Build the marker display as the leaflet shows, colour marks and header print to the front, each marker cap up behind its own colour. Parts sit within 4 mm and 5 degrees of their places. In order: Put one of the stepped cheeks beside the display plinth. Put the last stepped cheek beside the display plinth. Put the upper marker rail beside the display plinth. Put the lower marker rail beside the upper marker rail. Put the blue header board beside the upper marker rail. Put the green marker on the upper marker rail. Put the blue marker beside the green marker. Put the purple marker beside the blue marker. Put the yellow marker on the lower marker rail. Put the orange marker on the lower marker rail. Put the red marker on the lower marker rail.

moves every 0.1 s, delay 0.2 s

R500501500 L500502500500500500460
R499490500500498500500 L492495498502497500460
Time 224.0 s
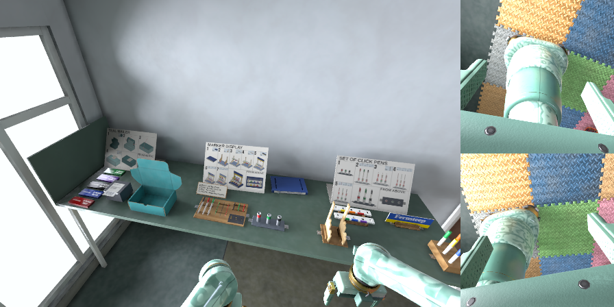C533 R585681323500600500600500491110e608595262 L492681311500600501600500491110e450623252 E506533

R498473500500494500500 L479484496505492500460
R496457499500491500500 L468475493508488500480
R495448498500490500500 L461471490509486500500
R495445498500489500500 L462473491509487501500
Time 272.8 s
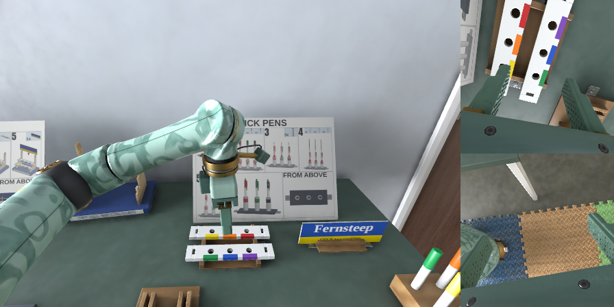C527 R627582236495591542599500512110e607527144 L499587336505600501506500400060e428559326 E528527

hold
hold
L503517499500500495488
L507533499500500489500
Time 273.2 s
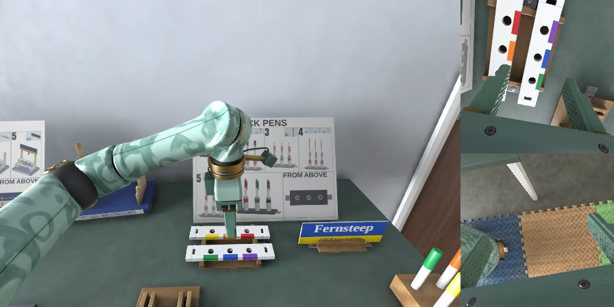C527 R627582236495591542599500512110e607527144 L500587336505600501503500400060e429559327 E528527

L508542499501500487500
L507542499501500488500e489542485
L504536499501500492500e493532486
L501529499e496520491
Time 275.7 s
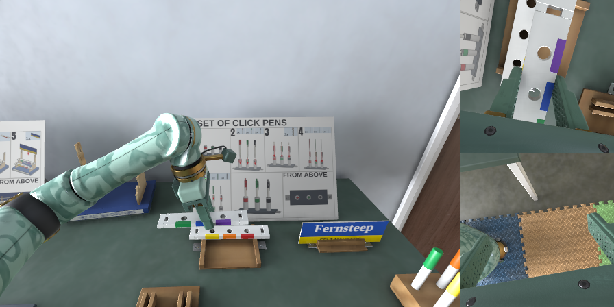C527 R627582236495591542599500512110e607527144 L483590345525597502506501400035e407569317 E528527

L452494523500498500500
L452494523500498500500
L452494524500498500500
L452494523501498500500
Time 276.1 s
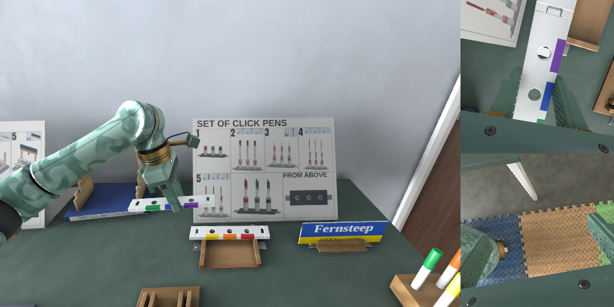C527 R627582236495591542599500512110e607527144 L463587355525597502509500400035e397564311 E528527

L452494523501498500500
L451494523501497501500
L452494523
L452494523500498500500
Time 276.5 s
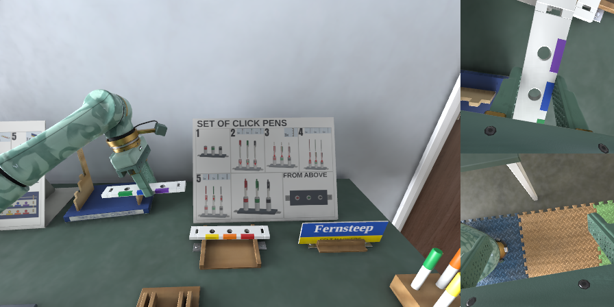C527 R627582236495591542599500512110e607527144 L443584366526597503511500401035e391560308 E528527

L452495523500498500500
L454495523501498500500
L461496519501498501500
L471497514501498501500
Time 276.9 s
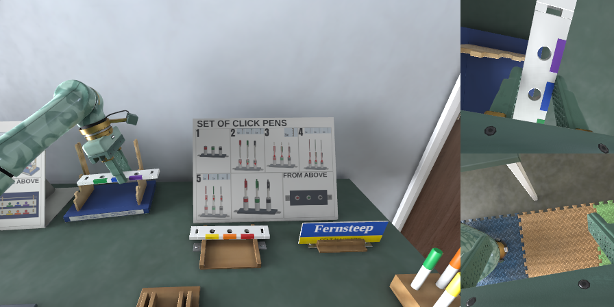C527 R627582236495591542599500512110e607527144 L421581377526596504514500401035e392558309 E528527

L484499508
hold
hold
hold
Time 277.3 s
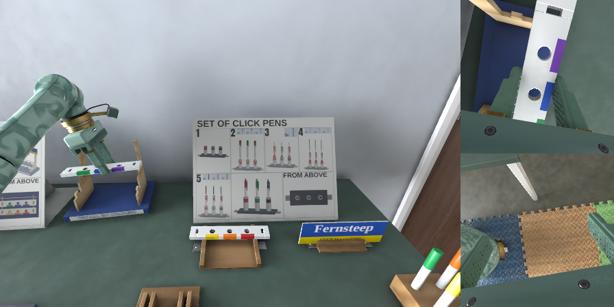C527 R627582236495591542599500512110e607527144 L412580381526597505516501401035e395557311 E528527

hold
hold
L497506514500500501500
L495511526500499502500
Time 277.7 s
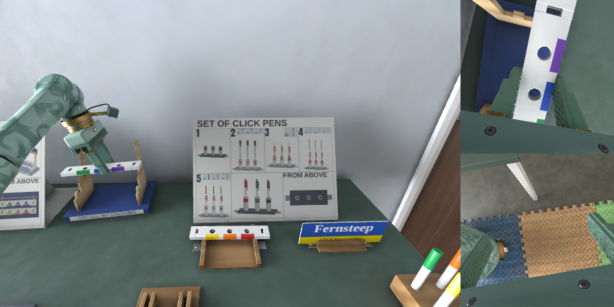C527 R627582236495591542599500512110e607527144 L413580381525597505516501401035e395557311 E528527

L497517523500500503500e532498521
L498518512
L499513504
hold
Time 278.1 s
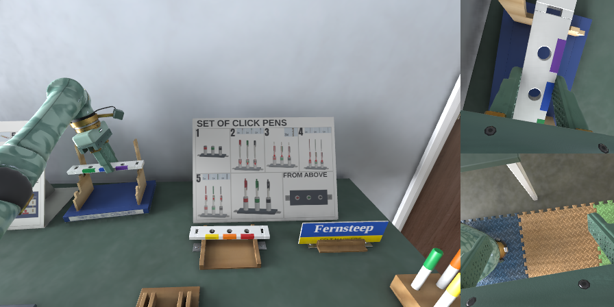C527 R627582236495591542599500512110e607527144 L411586389523597505516501401035e405557318 E528527

hold
L500501500
hold
hold
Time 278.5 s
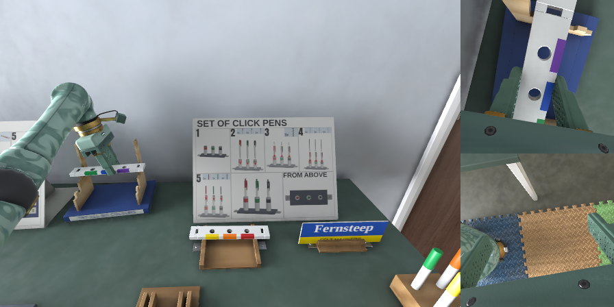C527 R627582236495591542599500512110e607527144 L411586389522597505516501401035e405558318 E528527

L500500500501499497500
L501499501501499495500
L500503500500500496500
L500508500500500498500
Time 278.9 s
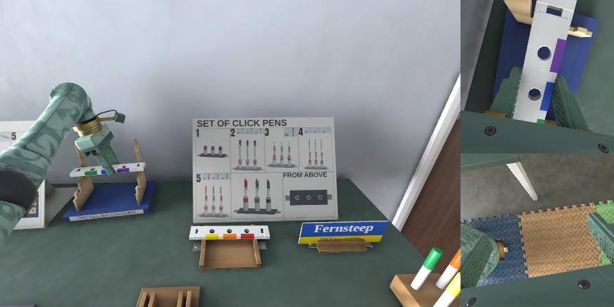C527 R627582236495591542599500512110e607527144 L411586390527596506517501401035e405558318 E528527

L498507500
L497504499
hold
L499502499500500501500
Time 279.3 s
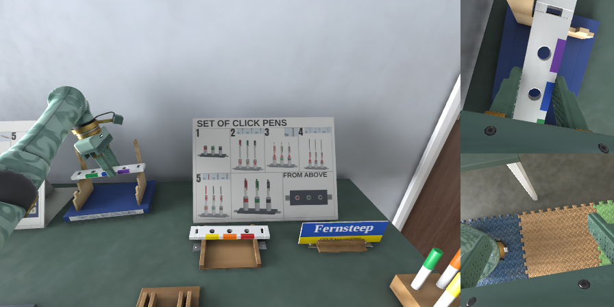C527 R627582236495591542599500512110e607527144 L410588390528596506517501401035e405558318 E528527

L499504500500500503500
L500506500499500505500
hold
hold
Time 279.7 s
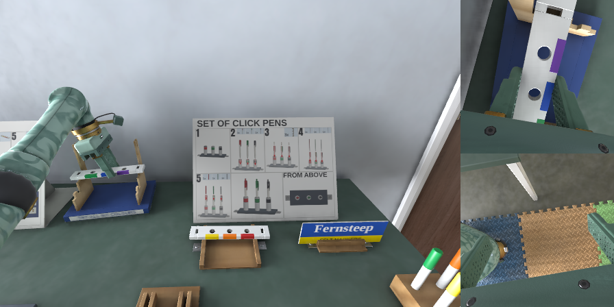C527 R627582236495591542599500512110e607527144 L410589390524597505517501401035e405559318 E528527

hold
L499505499
L499509499
hold
L500503500
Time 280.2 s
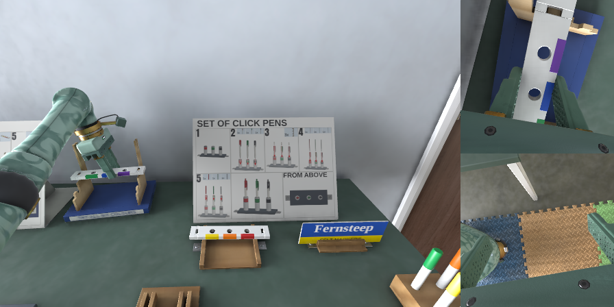C527 R627582236495591542599500512110e607527144 L410590390523597505517501401035e405560318 E528527

hold
hold
L500502500500500500510
hold
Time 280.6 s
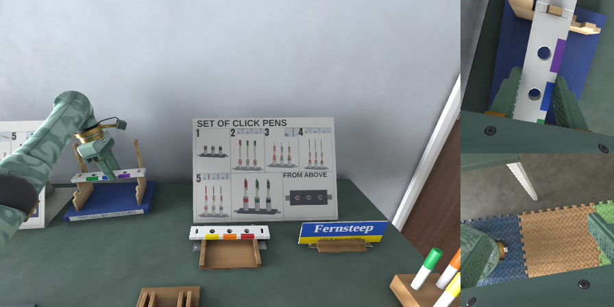C527 R627582236495591542599500512110e607527144 L410591390523597505517501401035e405560318 E528527

hold
hold
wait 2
L500485499
L502471497501500501515
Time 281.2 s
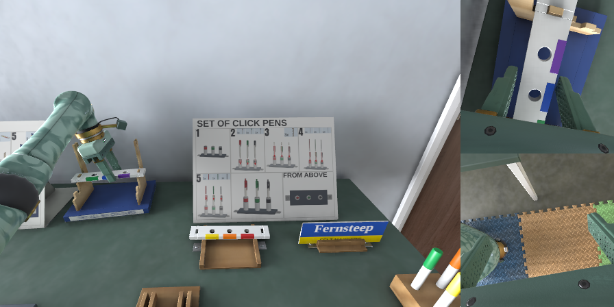C527 R627582236495591542599500512110e607527144 L410591390523597505517501401045e405560318 E528527

L515471487502501502500
L530484475501502502500e474497484
L540496467500502503500
L544503464500502503500
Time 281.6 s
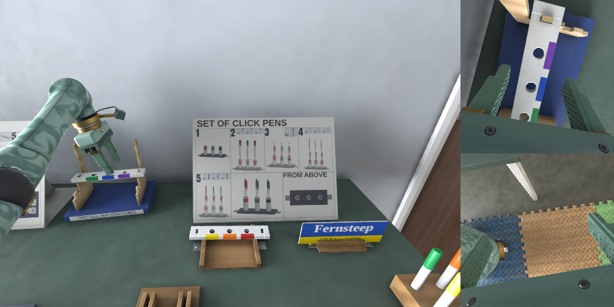C527 R627582236495591542599500512110e607527144 L417580385520598507516504401060e400558315 E528527

L546506465500503502500
L546507466500503502500
L547507469500503502500
L548507471500502502500
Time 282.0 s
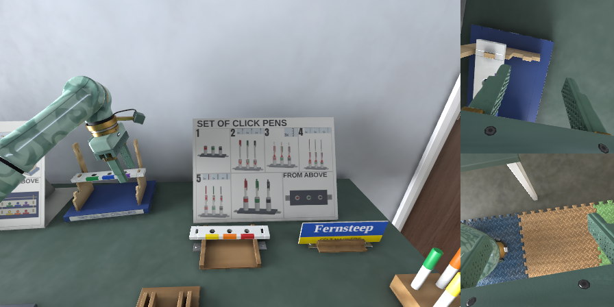C527 R627582236495591542599500512110e607527144 L433581373516598508513506401060e393558309 E528527

L550507473501502502500
L551507474501503502500
L552508476501503503500
L552507479501503503500e532503520
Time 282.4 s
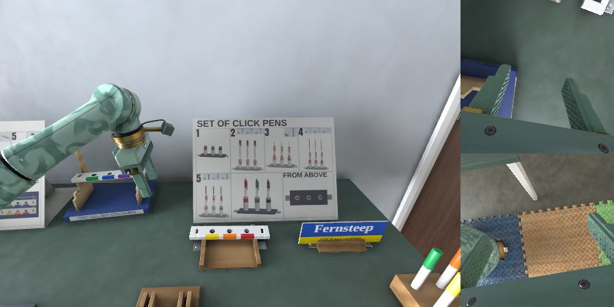C527 R627582236495591542599500512110e607527144 L453583361512599509509508401060e397560312 E528527

L553507481501503502500
L553507482501502502500
L553506484502502503500
L552506486502503503500
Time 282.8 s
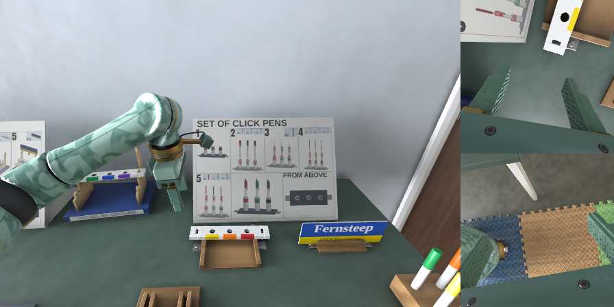C527 R627582236495591542599500512110e607527145 L475586352508599510505510401060e411562320 E528527

L545505489502502502500
L535505493501501501500e533497509
L520503496
L507502498500501500500
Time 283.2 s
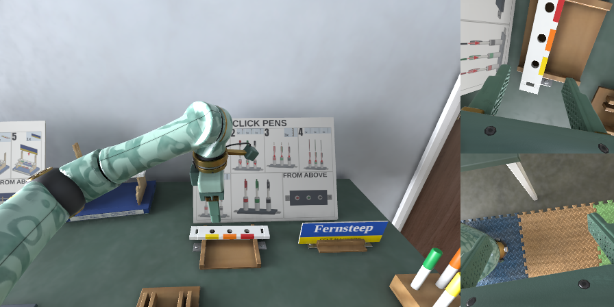C527 R627582236495591542599500512110e607527145 L497588347504599513502513401060e428561326 E528527

hold
hold
L504517502503501494492
L508533504505502490500
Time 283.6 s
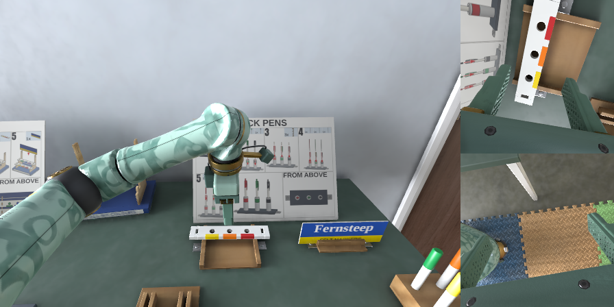C527 R627582236495591542599500512110e607527144 L499588346504599513501513401060e430562326 E528527

L508541506505502489500
L508539507505502490500e496541485
L505535506e498531487
L502528504e500518491
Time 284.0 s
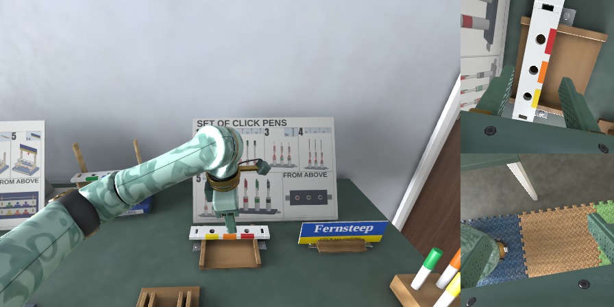C527 R627582236495591542599500512110e607527144 L501600348516597518501518402052e427579321 E528527

L500518503
L500511502
hold
hold
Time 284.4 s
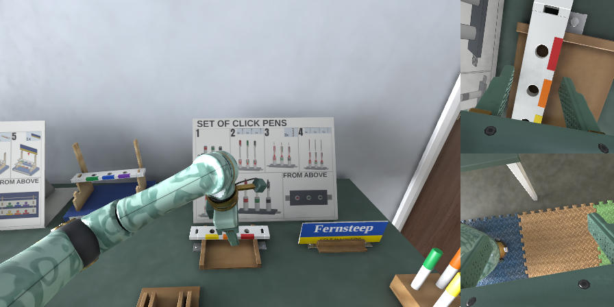C527 R627582236495591542599500512110e607527145 L503610350520596520501520402052e427586318 E528527

hold
L499501500500500499460
L499501500500500499460
L500502500500500500464
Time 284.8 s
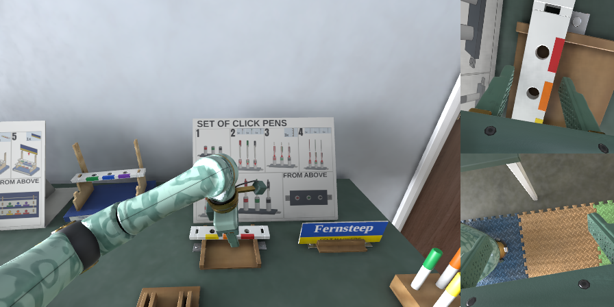C527 R627582236495591542599500512110e607527145 L502610350520596520501520402036e427586317 E528527

L500502500
hold
hold
hold
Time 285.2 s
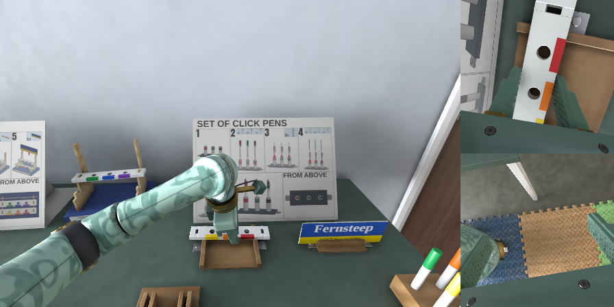C527 R627582236495591542599500512110e607527145 L502610350520596520501521402036e427586317 E528527

L500488500
L498474499
L487464495500499500500
L473464491
L459471488500498500500
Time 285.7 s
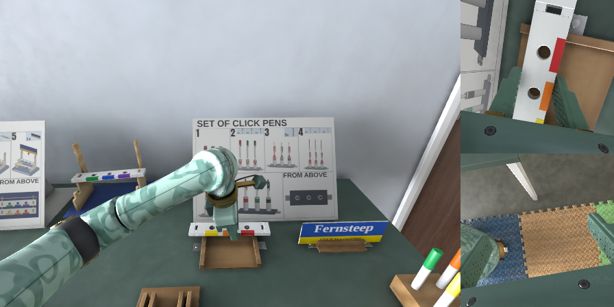C527 R627582236495591542599500512110e607527144 L502603350520596520501521402036e425580320 E528527

L451481488500498500500
L446488489500497500500e451480484
L444492491499497501500
L443495495499497501500
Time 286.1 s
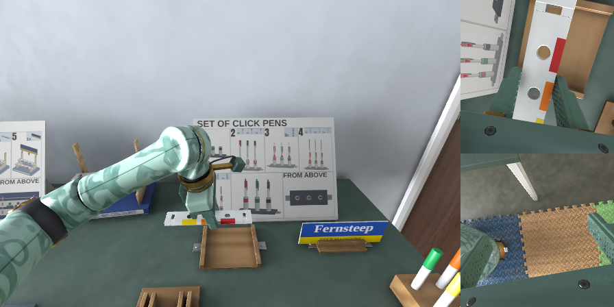C527 R627582236495591542599500512110e607527144 L482591345520595522505522402036e407571316 E528527

L443496500499497500500
L443497505499497500500
L443497508500497501500
L444496513500497501500
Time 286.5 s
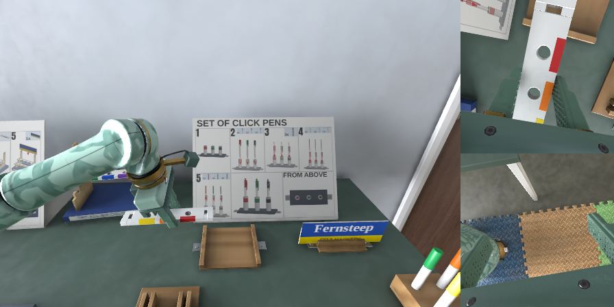C527 R627582236495591542599500512110e607527144 L462589344519596522508521402036e386560302 E528527

L446495517
L448495522501498500500
L450495525501497500500
L451496528501497500500
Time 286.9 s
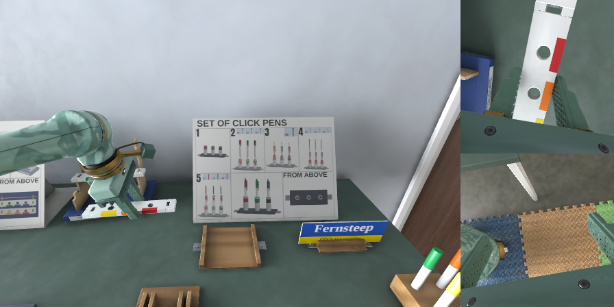C527 R627582236495591542599500512110e607527144 L439587350518596522511520403036e375540288 E528527

L454497530500497501500
L462498527500497501500
L472499522
L484500512
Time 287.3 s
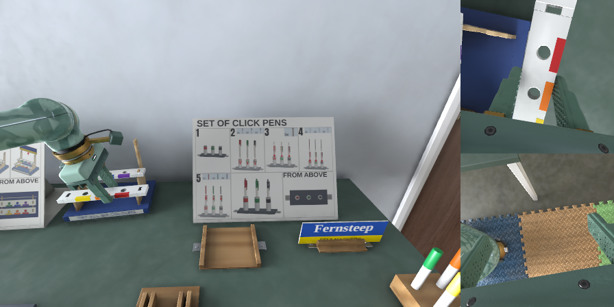C527 R627582236495591542599500512110e607527144 L418585363517596523516520403036e375538287 E528527

hold
hold
hold
hold
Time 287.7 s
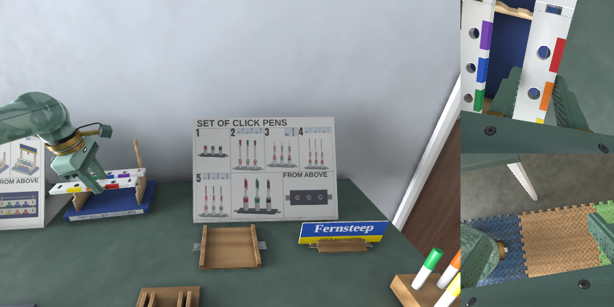C527 R627582236495591542599500512110e607527144 L414584367516596524516521404036e375540288 E528527

hold
L498505510
L497510520
L496516524
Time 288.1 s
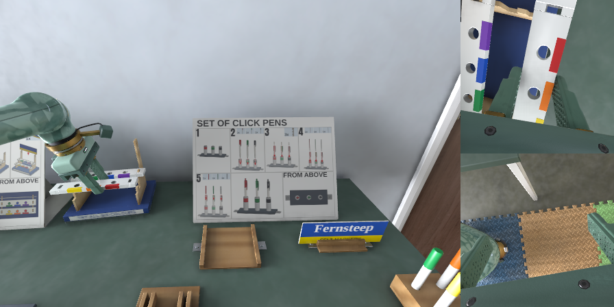C527 R627582236495591542599500512110e607527145 L413585370516596523516521403036e376542289 E528527

L496518522501500500500
L497517514
L498515506
L499510501
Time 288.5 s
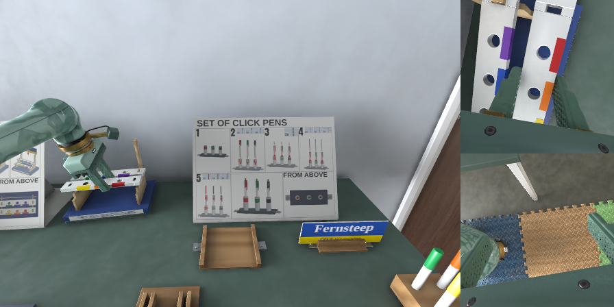C527 R627582236495591542599500512110e607527144 L412592377517596524516521404036e380554296 E528527

hold
hold
hold
L499503499
L499505499
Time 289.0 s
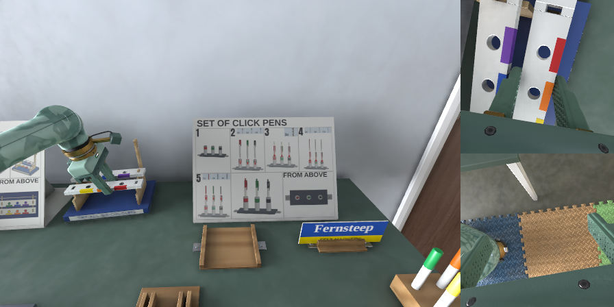C527 R627582236495591542599500512110e607527144 L412593378516596524516521404036e380554296 E528527

L499507499
L499509499
L499507499
hold
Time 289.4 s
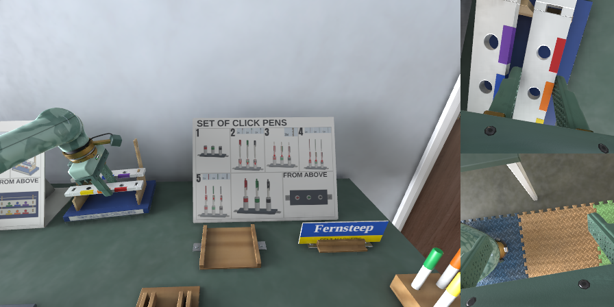C527 R627582236495591542599500512110e607527144 L412596378516596524516521404036e380554296 E528527

hold
L500505499
L500509499
L500508499
hold
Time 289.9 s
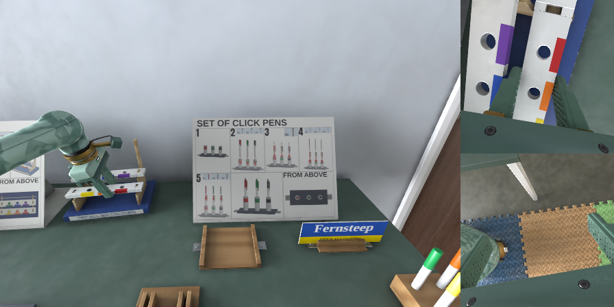C527 R627582236495591542599500512110e607527144 L412597378516596524516521404036e380554296 E528527

hold
L500503498500500500510
L500503498500500499506
hold
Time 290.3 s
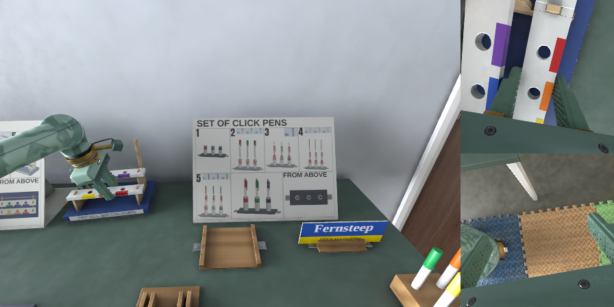C527 R627582236495591542599500512110e607527144 L412598378516596524516521404039e380554296 E528527

hold
hold
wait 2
L500486496
L501472493
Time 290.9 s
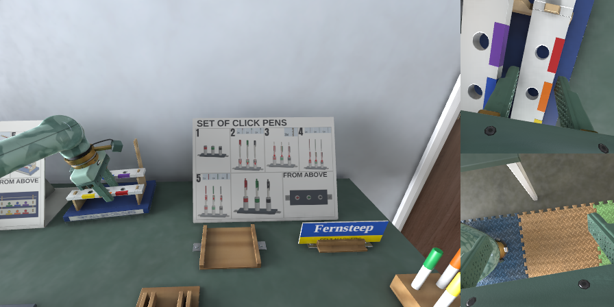C527 R627582236495591542599500512110e607527144 L412599378517596524516521404042e380554296 E528527

L503463490500500501500
L510464488499500501518
L525475484498500500500
L540489479498501500500
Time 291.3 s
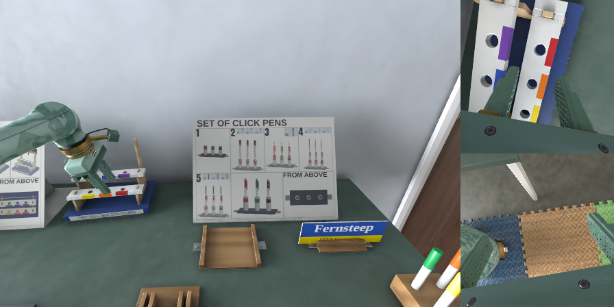C527 R627582236495591542599500512110e607527144 L413587375517596524516521404042e380551296 E528527

L549497477497502501500
L551500477497502501500
L551502478497501501500
L551502478497501501500
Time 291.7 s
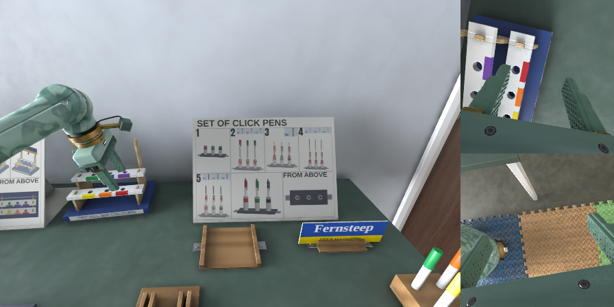C527 R627582236495591542599500512110e607527144 L433581366516597520514518403060e384556300 E528527

L552501479497502500500
L552501481497502500500
L552501482497501501500
L552501483498501501500
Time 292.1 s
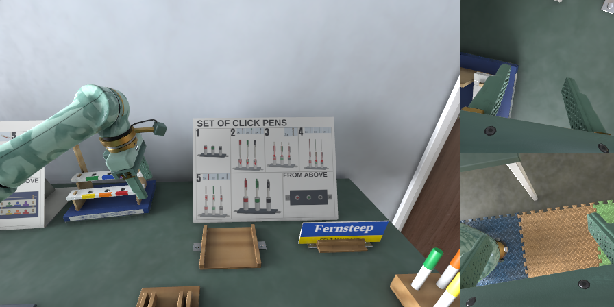C527 R627582236495591542599500512110e607527144 L452581358515597517513515402060e394561309 E528527

L552501483498501501500
L553501484497501500500
L553501485497502500500
L553501487497502500500
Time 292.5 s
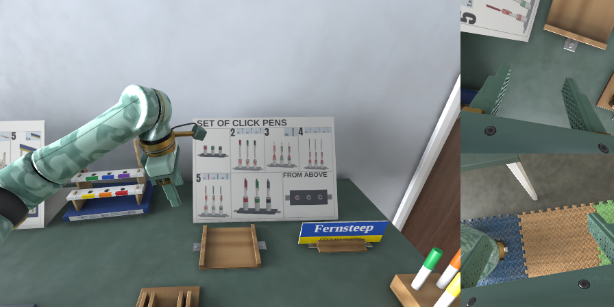C527 R627582236495591542599500512110e607527144 L474580351513598514511512401060e409561319 E528527

L553500487498501501500e547493516
L553500488498501501500
L554500489498501500500
L554500490498502500500
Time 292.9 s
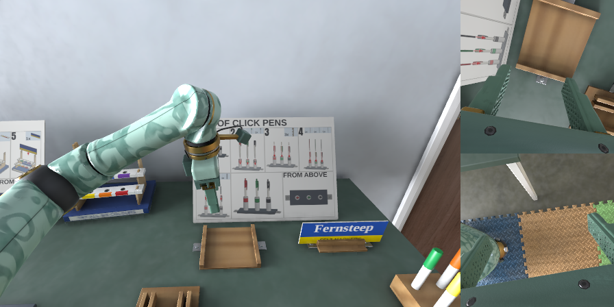C527 R627582236495591542599500512110e607527144 L499580345511599509509508401060e429560326 E528527

L554500491498502500500
L554500492498501500500e554491499
L554500492498501500500e556492495
L554500493498501500500e556489491
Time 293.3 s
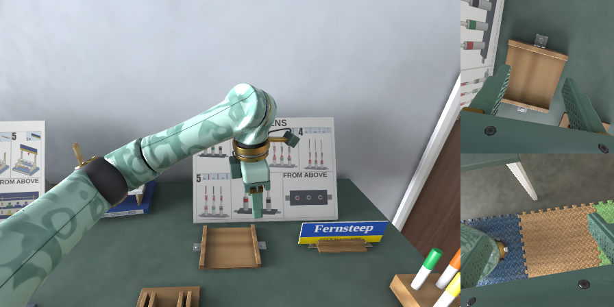C527 R627582236495591542599500512110e607527144 L519580342510599506507505400060e450557328 E528527

L554500494498501500500e557488486
L553501495498501500500
L546501496499501500500
L535501498499501499500
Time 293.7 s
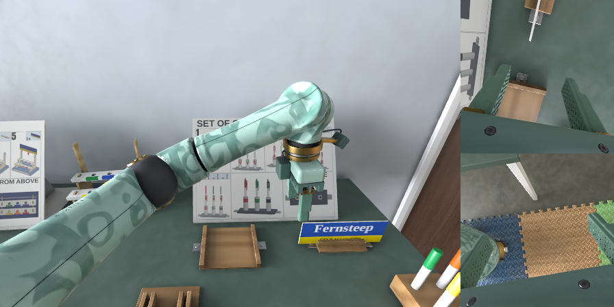C527 R627582236495591542599500512110e607527144 L544579339508600501505501400060e474554322 E528527

L519501500
L506501501500500499500
hold
L499501500
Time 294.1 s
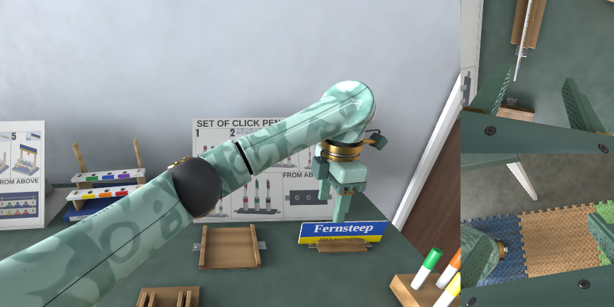C527 R627582236495591542599500512110e607527144 L554579338508600500504500400060e485552317 E528527

L499504501500500499476
L501518509501500495500
L503534516501501491500
L504546517500501491500
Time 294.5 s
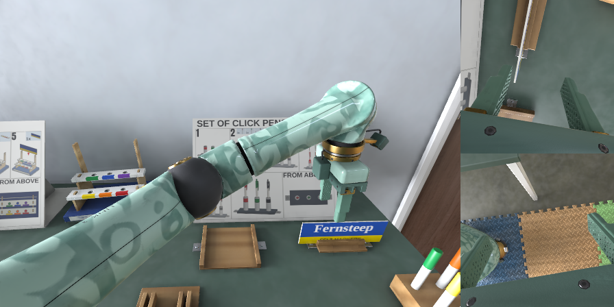C527 R627582236495591542599500512110e607527145 L554581340511599501504500400036e483555317 E528527

L503548513501501493500
L501543507501500496500
L500534502
L500522500
